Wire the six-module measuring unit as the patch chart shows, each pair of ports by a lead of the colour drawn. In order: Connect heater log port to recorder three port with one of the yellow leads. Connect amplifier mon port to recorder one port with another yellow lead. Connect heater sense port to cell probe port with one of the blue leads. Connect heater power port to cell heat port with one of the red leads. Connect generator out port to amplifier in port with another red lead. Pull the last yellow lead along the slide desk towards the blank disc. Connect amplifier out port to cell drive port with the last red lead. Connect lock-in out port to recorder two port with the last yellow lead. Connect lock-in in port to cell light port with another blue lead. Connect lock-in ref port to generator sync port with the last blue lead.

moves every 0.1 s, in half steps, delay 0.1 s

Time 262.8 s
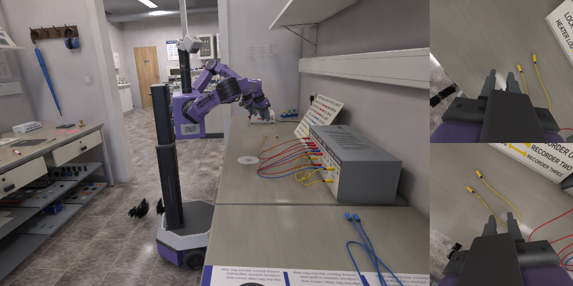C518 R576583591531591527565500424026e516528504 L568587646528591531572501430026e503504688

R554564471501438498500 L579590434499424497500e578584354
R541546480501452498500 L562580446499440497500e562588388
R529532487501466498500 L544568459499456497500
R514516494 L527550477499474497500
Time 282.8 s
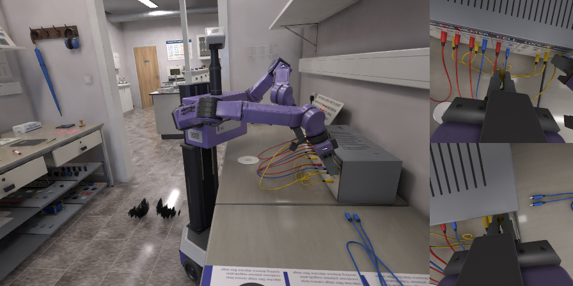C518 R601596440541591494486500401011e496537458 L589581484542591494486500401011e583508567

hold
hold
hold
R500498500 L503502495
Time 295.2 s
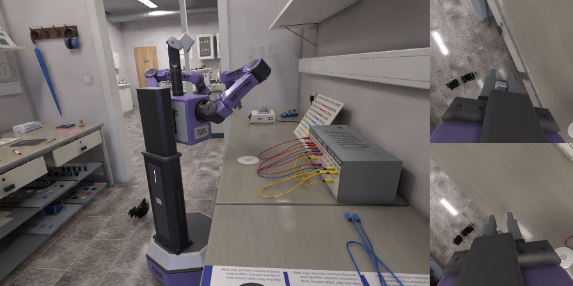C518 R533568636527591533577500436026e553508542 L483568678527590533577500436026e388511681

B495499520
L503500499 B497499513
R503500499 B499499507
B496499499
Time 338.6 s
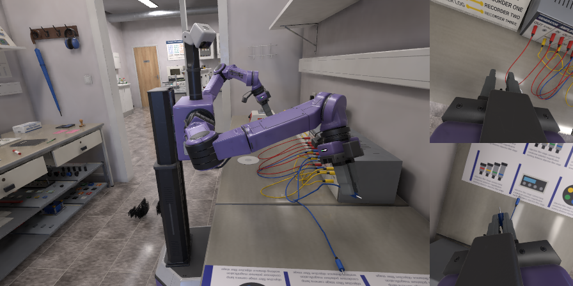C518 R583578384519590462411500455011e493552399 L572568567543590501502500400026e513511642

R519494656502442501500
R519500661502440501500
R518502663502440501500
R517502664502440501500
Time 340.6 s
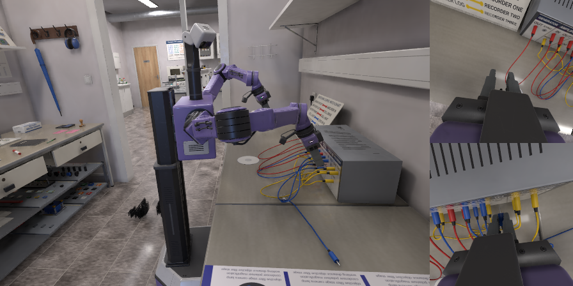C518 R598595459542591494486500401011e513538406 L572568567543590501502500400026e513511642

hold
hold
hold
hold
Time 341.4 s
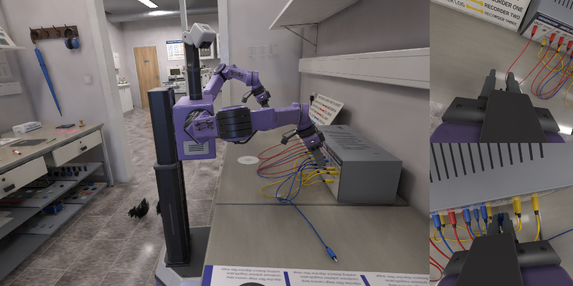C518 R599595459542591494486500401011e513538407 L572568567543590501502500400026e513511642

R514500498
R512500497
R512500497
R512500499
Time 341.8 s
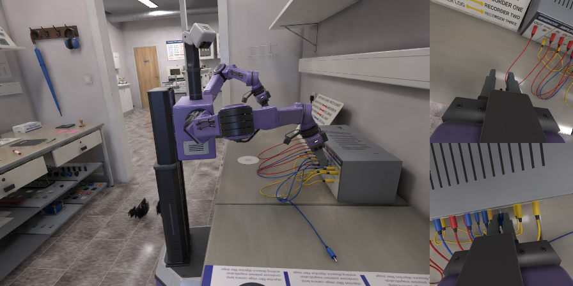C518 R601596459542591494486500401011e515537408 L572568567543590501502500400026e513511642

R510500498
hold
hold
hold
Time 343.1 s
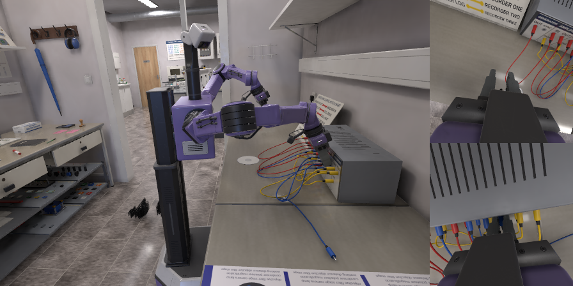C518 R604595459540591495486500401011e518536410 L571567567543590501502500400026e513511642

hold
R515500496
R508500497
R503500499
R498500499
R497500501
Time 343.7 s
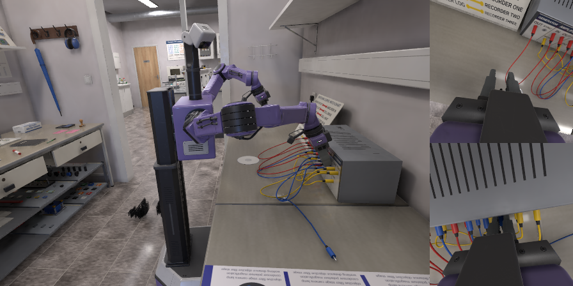C518 R604595459541591494486500401011e517536409 L572568567543590501502500400026e513511642

hold
hold
hold
R500500500
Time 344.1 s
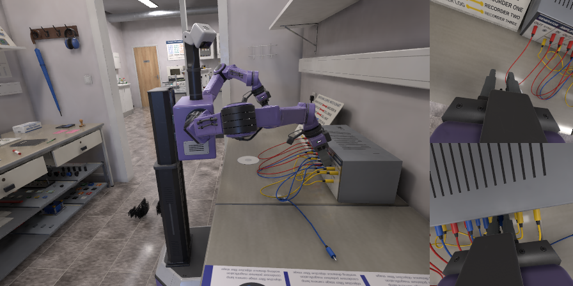C518 R604596459542591494486500401011e516536409 L572568567543590501502500400026e513511642

R500500500500500500512
hold
hold
R497494501
R496486500
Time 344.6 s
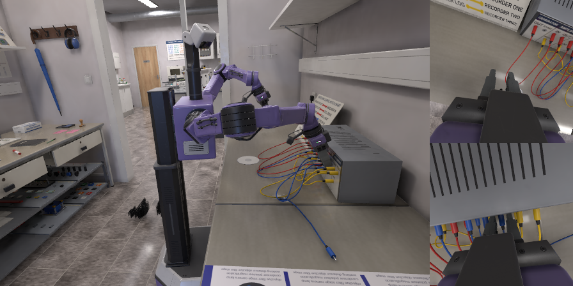C518 R604596458542591494486500401023e516536409 L572568567543590501502500400026e513511642

R487472498500502500500
R478462491500506500500
R467456473500514500500e467510481
R459456447500524500500
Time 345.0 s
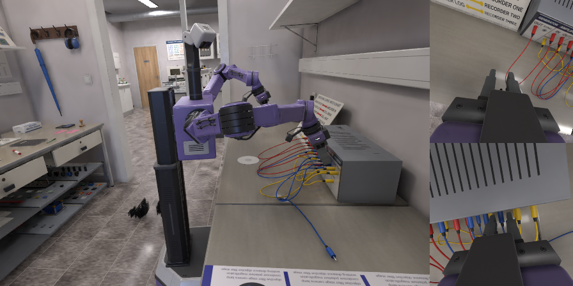C518 R602591458542590493484500401023e513536407 L572568567543590501502500400026e513511642

R453466415500536500500
R449480386500546500500
R447494367501552503500
R444504355501556503500
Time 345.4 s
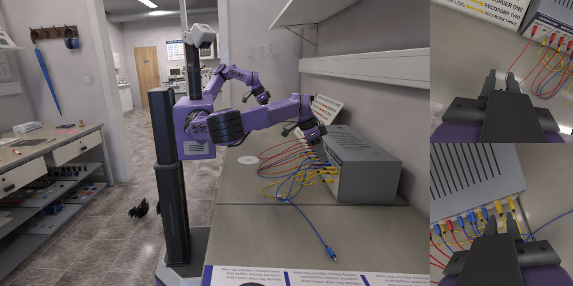C518 R594586444540590485465501407023e502543402 L572568567543590501502500400026e513511642

R441512353499558502500
R433520354499558502500
R426528359497560501500
R422534364499562502500
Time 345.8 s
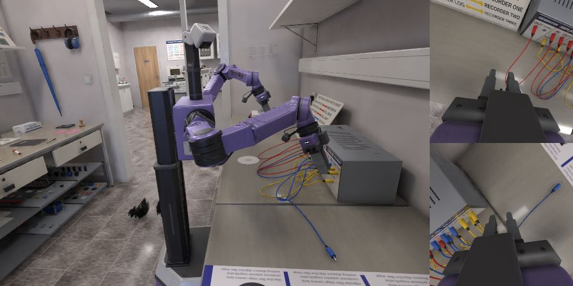C518 R584587420533591474437501423023e490557398 L572568567543590501502500400026e513511642

R419540369497564501500
R423542375499568502500
R437542378499570502500
R458540381499572502500
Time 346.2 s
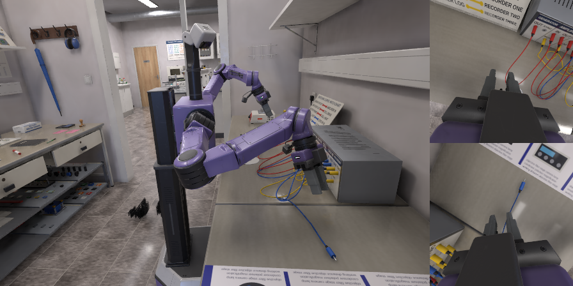C518 R573593401523591465416501446023e482567399 L572568567543590501502500400026e513511642

R484542387497566501500
R503542399497558501500
R513540419497544501500
R516534439498530499500
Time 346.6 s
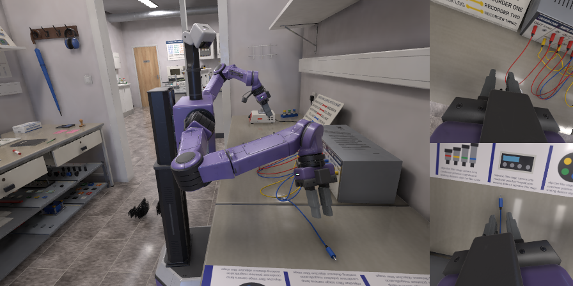C518 R568600382508591459402500481023e482567399 L572568567543590501502500400026e512511642

R511528463498516499500
R507520481500508500500
R503512495
hold
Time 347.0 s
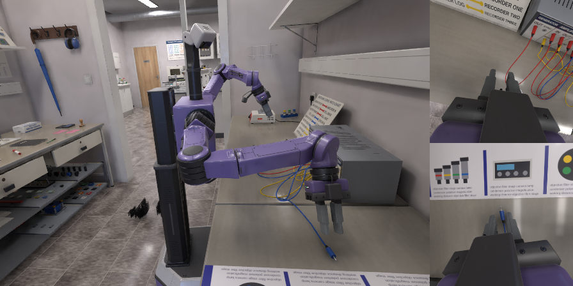C518 R570605374502591458400500495023e486563398 L572568567543590501502500400026e512511642

hold
hold
R500508500
R500516500498500499500
R500530500
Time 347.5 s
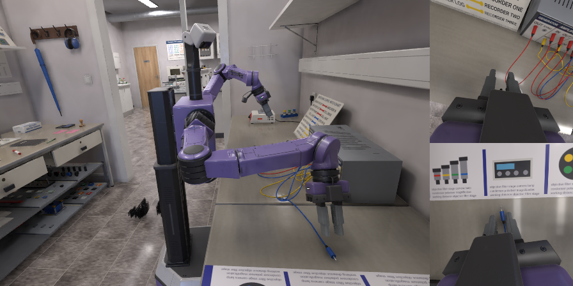C518 R571606374502591458400500495023e486563398 L572568567543590501502500400026e513511642

R500540500498498499500
R500548500
R499548502
R499542502
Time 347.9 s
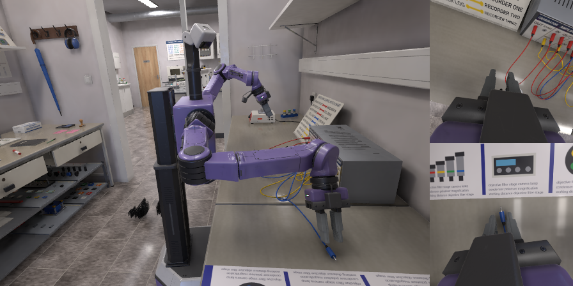C518 R571613374502590458400500495023e485563399 L572568567543590501502500400026e513511642

R499534502
R500526500
R500516500
R500510500
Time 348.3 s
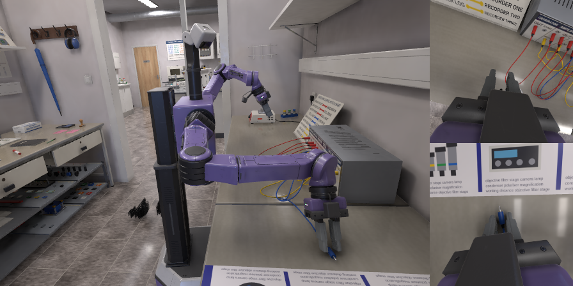C518 R570618374502590457400500495023e485564399 L572568567543590501502500400026e513511642

R500504500500500500477
hold
hold
hold
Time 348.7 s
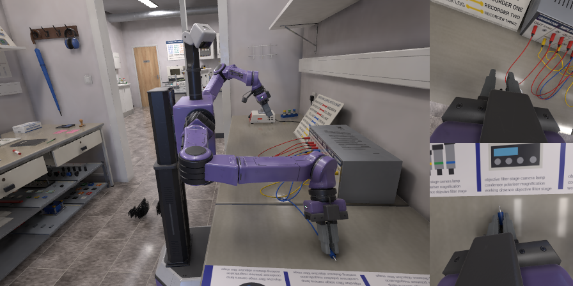C518 R570620374502590457400500495011e485563399 L572568567543590501502500400026e513511642

R500498500
R500492500
R499482502
R499466506500498500500
R502450514500496500500
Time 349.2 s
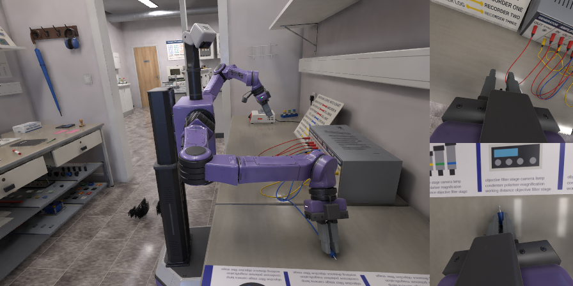C518 R571619374502590457400500495011e485563399 L572568567543590501502500400026e513511642

R506430529500492500500
R511414550500488500500
R516400572500484500500
R518392591500478500500
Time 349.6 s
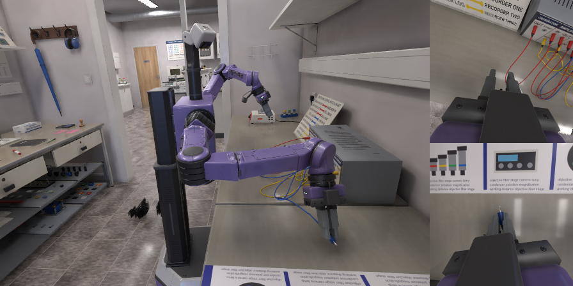C518 R572606379505591458401501490011e485563398 L572568567543590501502501400026e513511642

R519388603499476502500
R521388608499474502500
R522396613499472502500
R524410619500470500500
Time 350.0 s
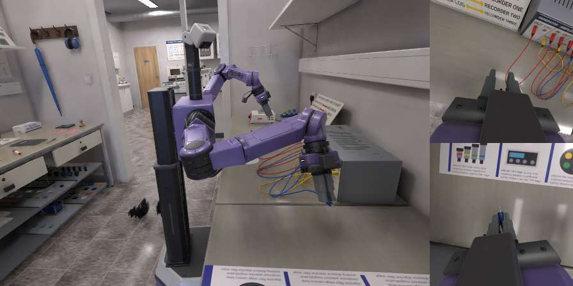C518 R574590394510590458402500478011e489558398 L572568567543590501502501400026e513511642

R526430629500468500500
R528450638500466500500
R530472648502464501500
R532488654502462501500
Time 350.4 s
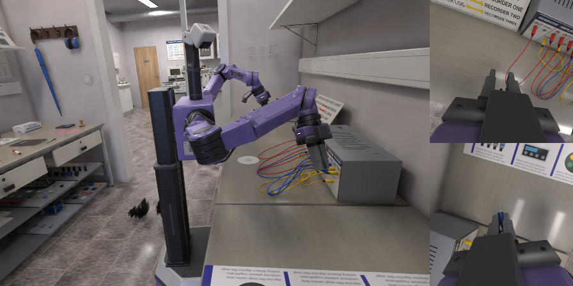C518 R579576417518590460409500459011e499545400 L572568567543590501502501400026e513511642

R532498658502462501500
R531502660500460500500
R531502660500460500500e576438549
R530502662502460501500e581444557
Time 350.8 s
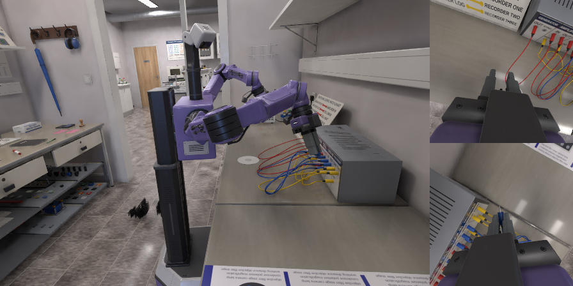C518 R584575440525590464418500442011e507536405 L572568567543590501502501400026e513511642

R532502663503460499500e582450565
R532502663503460499500e582454574
R532502663503460499500e581460580
R532502663502460501500e580468586
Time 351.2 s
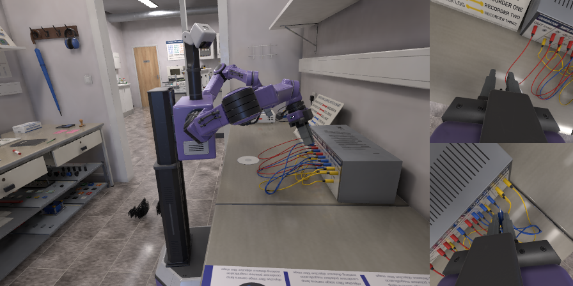C518 R589575470533590471436499423011e524525419 L572568567543590501502501400026e513511642

R530506662502460501500e578478591
R530512662503460499500e575488597
R531520660503460499500e572500598
R529528659503460499500e569510601
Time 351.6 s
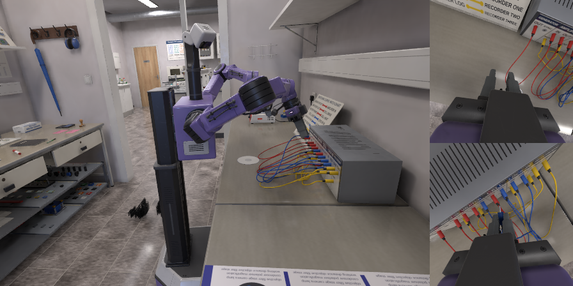C518 R593576493537590478452499412011e534522431 L572568567543590501502501400026e513511642

R529536654501462498500e565520603
R529544650501464498500e559530602
R528552634501468498500e552538594
R528560612503472499500e544544579
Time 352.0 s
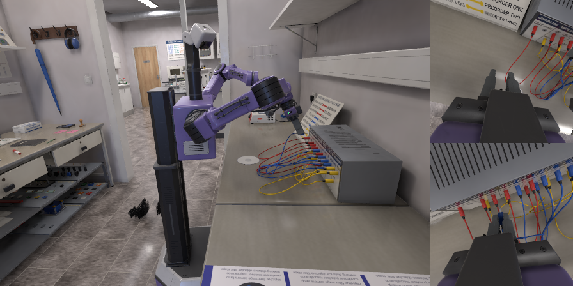C518 R598581519541590487472499404011e545524448 L572568567543590501502501400026e513511642

R526562579503480499500e533544556
R525560550503486499500e524544536
R522552524e514532520
R521540508e511528510
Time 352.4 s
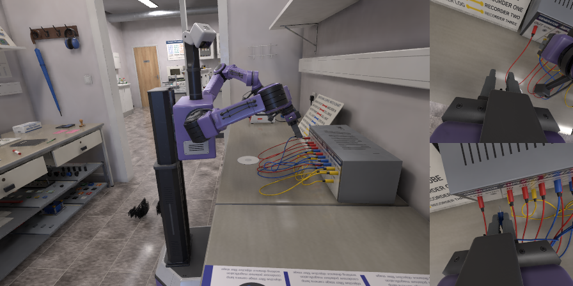C518 R603592535543590493485499401011e552532460 L572568567543590501502500400026e513511642

R521522499
R517512497
R514504498
R512500499
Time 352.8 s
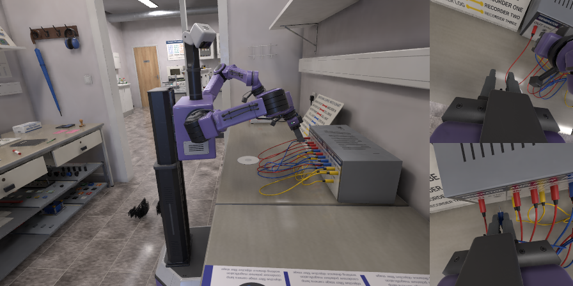C518 R606596535543590494486500401011e552534461 L572568567543590501502500400026e513511642

R509500500
hold
R503500499
hold
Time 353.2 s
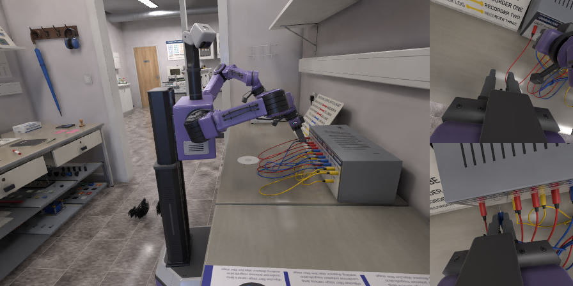C518 R608596535543590494486500401011e553535461 L572568567543590501502500400026e513511642

hold
hold
R504496500501500503500
R509494500
hold
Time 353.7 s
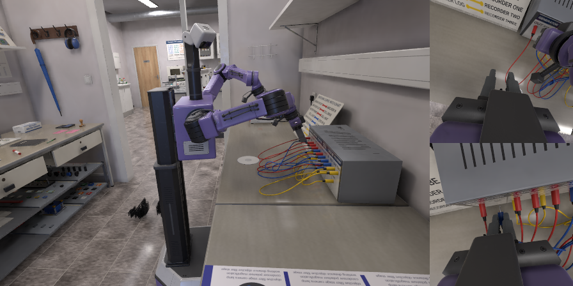C518 R608596535542590494486500401011e553535461 L572568567543590501502500400026e513511642

R507498499
R507500499
R512500499
R512500497
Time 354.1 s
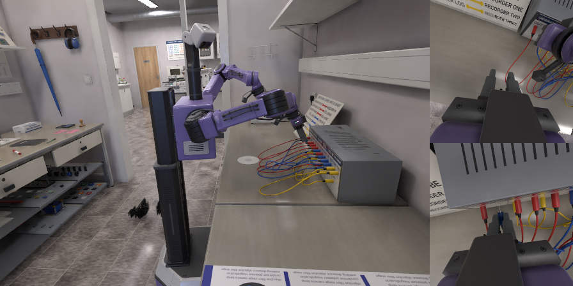C518 R609596534542591494486500401011e553535462 L572568567543590501502500400026e513511642

R514500498
R512500497
R512500499
hold
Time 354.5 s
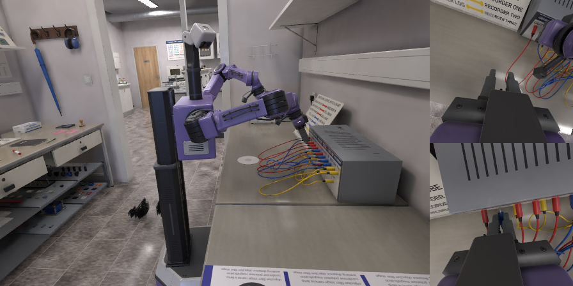C518 R611596534542591494486500401011e553535462 L572568567543590501502500400026e513511642

R507500499500500500500
hold
R505500498
hold
hold
